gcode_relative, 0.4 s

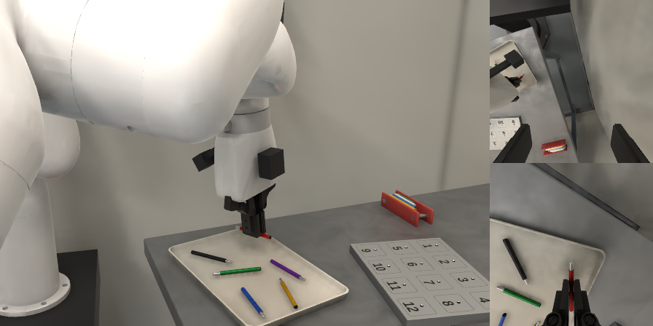R 410 250 53, 9 0 -100, 80 59 8, 5. L 444 431 254, -4 0 -100, 13 99 -1, 89. Camera 220 -472 395, 22 92 -32, 97 -24 1

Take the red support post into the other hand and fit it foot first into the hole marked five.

T1 G91 G1 X12.5 Y-4.8 Z27.1 A-3.5 B-12.4 C10.4 S0.0
T2 G91 G1 X41.9 Y-73.5 Z3.1 A-1.7 B3.9 C-14.2 S76.0
